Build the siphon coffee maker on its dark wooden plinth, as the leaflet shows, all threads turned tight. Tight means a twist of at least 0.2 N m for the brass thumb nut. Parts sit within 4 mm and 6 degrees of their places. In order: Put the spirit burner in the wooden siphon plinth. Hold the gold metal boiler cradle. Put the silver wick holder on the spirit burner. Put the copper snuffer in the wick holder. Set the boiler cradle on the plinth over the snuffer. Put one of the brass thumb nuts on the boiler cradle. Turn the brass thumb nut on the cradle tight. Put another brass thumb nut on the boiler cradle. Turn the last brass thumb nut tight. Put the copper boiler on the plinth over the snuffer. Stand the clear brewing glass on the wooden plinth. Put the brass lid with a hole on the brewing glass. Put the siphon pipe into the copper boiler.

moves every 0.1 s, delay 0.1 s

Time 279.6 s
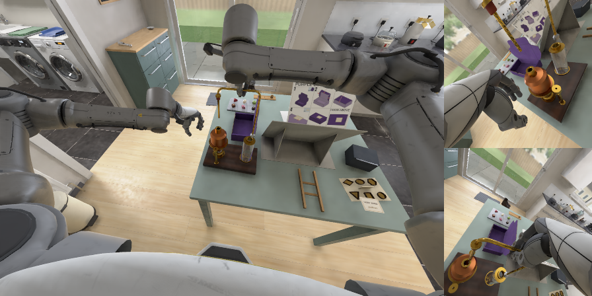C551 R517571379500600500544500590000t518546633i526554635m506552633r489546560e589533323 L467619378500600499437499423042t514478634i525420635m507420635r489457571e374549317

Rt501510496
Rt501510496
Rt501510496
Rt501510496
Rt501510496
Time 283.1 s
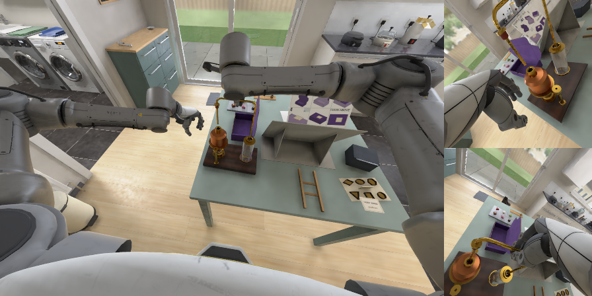C551 R515583379500600501545500589000t518546633i526554635m506552633r489546560e588536323 L467619379500600499437499423042t514478634i525420635m507420635r489457571e374548318

R501511498t501510496
R501511498t501510496
R501510498t501510496e500504500
R501509499t501510496 Le502499502
R501505499t501510496
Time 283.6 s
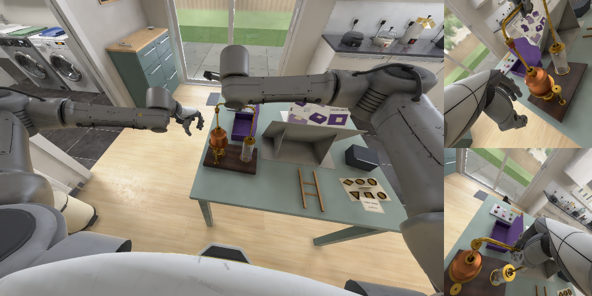C551 R515588379500600501545500589000t518546633i526554635m506552633r489546560e588539324 L467618379500600499437499423042t514478634i525420635m507420635r489457571e374548317

Rt501510496
Rt501510496
Rt501510496
Rt501510496
R502504498t501510496
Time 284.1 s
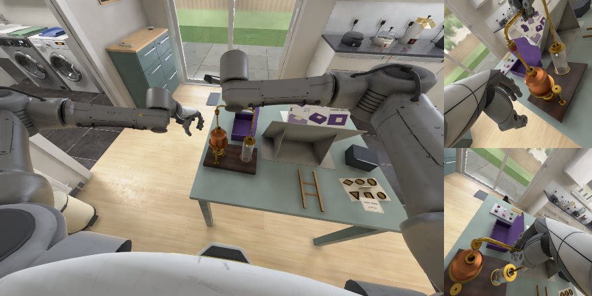C551 R515591379500600501545500589000t518546633i526554635m506552633r489546560e588540324 L467619379500600499437499423042t514478634i525420635m507420635r489457571e374548318

R502512498t501510496
R502520499t501510496
R502525499t501510496
R501527498500499500500t501510496
R501527498t501510496
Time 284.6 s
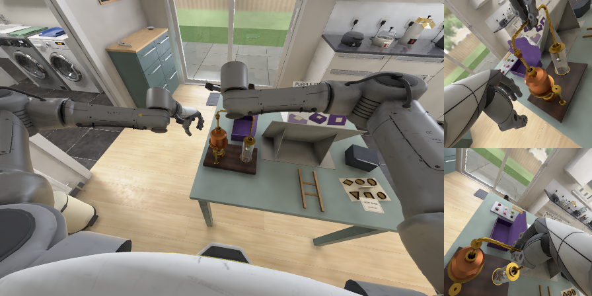C551 R516599379500600501545500589000t518546633i526554635m506552633r489546560e588545324 L467619379500600499437499423042t514478634i525420635m507420635r489457571e374548318

R501525498t501510496
R502521498t501510496
R502516499t501510497
R502514499t501510497
R501511498t501510496
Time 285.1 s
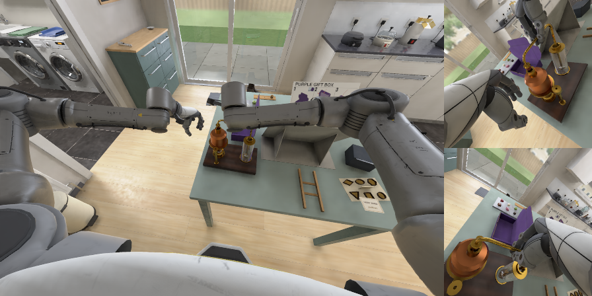C551 R516612379500600500544500590000t518546633i526554635m506552633r489546560e588553323 L467619379500600499437499423042t514478634i525420635m507420635r489457571e374548318

R500509498t501510496
R501506499t501510496
R501502499t501510496
Rt501510496
Rt501510496
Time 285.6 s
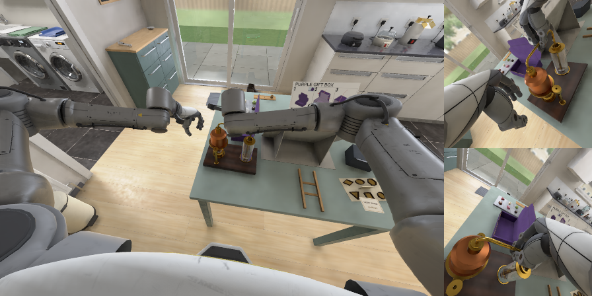C551 R516616379500600500544500590000t518546633i526554635m506552633r489546560e588556323 L467619379500600499437499423042t514478634i525420635m507420635r489457571e374548318

Rt501510496
Rt500507497i498495498m500499499r500500501
Rt499497500i500504500m500508501r500498505
Rt498488501i500511500m501516502r500500507
Rt497485502i500515501m500517502r500498509
Rt498488501i500512500m500511501r500498507
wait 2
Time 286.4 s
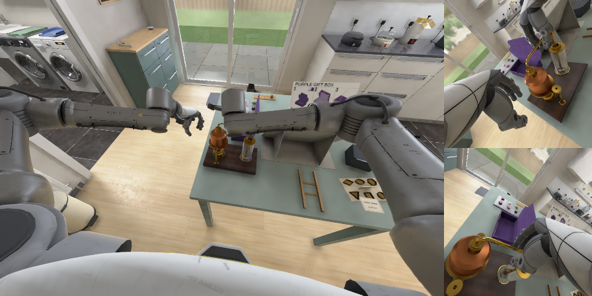C551 R516616379500600500544500590020t516532634i526569636m507569635r489544570e588556323 L467619379500600499437499423042t514478634i525420635m507420635r489457571e374548318

hold
R501494498
R501485498e499489502
R503475495
R505468490
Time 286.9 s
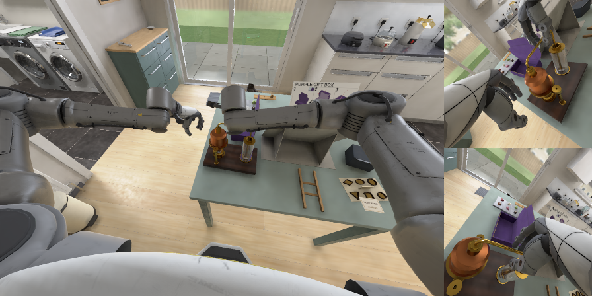C551 R516612379500600501544500590024t515531634i526570635m507571635r489543571e588554323 L467619379500600499437499423042t514478634i525420635m507420635r489457571e374548318

R511469478
R517475463e523486492
R521480455e526487490
R521483455e525480490
R518487464e520477491
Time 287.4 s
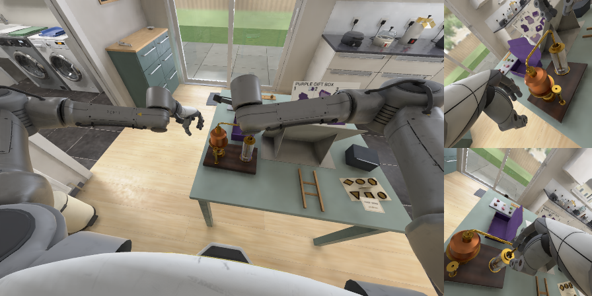C551 R523598364499600502544499590024t515530634i526570635m507571635r489543571e598545320 L467618379500600499437499423042t514478634i525420635m507420635r489457571e374548318

R512491475e512483493
R507496485
R503499493
hold
hold
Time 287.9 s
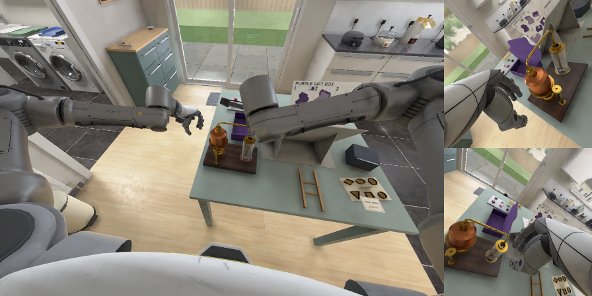C551 R528595355500600501544499590024t515530634i526570635m507571635r489543571e605538316 L467618379500600499437499423042t514478634i525420635m507420635r489457571e374547318

hold
hold
hold
hold
hold
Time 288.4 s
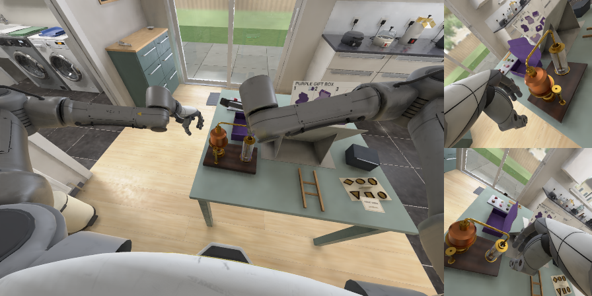C551 R528595354500600501544500590024t515530634i526570635m507571635r489543571e604538317 L467618379500600499437499423042t514478634i525420635m507420635r489457571e374548318

hold
hold
hold
hold
hold
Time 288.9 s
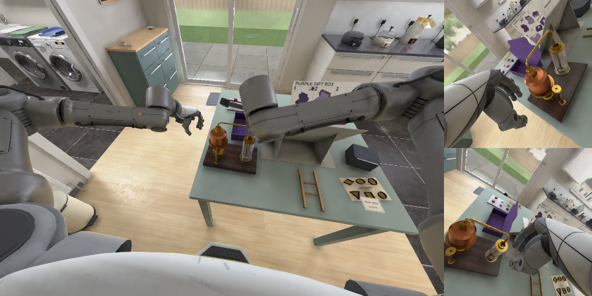C551 R528595354500600500544500590024t515530634i526570635m507571635r489543571e604538316 L467618379500600499437499423042t514478634i525420635m507420635r489457571e374548318

done
